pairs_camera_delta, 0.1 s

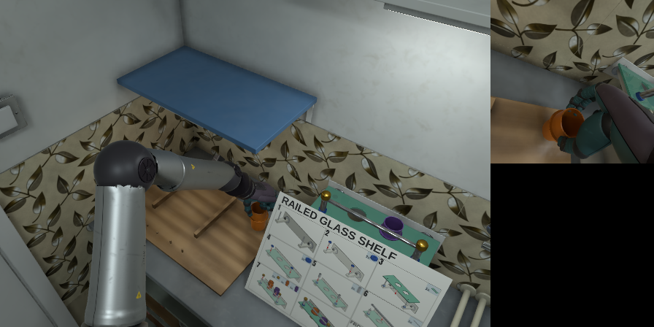R 41 136 1145, -1 73 68, 87 -34 37, 42, tips 15 17 125, 23 73 125, 6 74 125, -10 40 60, -21 40 54. Base. Camera 1834, 0 -74 -68

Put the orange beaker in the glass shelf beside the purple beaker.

position x=+0 y=-12 z=-12 rotation rx=-0.1 ry=+0.0 rz=+0.0 grip=-15 thumb thumb_x=+1 thumb_y=+15 thumb_z=-3 index index_x=-1 index_y=-7 index_z=-1 middle middle_x=+0 middle_y=-9 middle_z=-2 ring ring_x=+0 ring_y=+1 ring_z=-3 little little_x=+0 little_y=+0 little_z=-2 | base forward=+0 left=+0 turn_left=+0.0
